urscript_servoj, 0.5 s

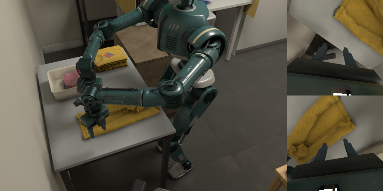R joints 78 6 -83 65 77 -91 -4, 527 3 114, 0 0 -100, 88 -47 0, 53. L joints 85 32 -93 68 89 -83 -34, 573 211 121, 0 -1 -100, -94 -34 1, 53. Torso joints 392. Base. Camera 720 933 988, -33 -65 -68, -89 46 0
servoj([1.3605, 0.1063, -1.4444, 1.1409, 1.3381, -1.5814, -0.0617]) # right
rq_move(133) # right
servoj([1.4868, 0.5547, -1.6188, 1.1924, 1.5468, -1.4566, -0.5865]) # left
rq_move(132) # left
set_torso([0.392])
set_base([0.000, 0.000, 0.0000])

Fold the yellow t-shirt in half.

servoj([1.3610, 0.0920, -1.4489, 1.0661, 1.3378, -1.5633, -0.2147]) # right
servoj([1.4726, 0.4845, -1.6140, 1.1480, 1.5364, -1.4517, -0.6463]) # left
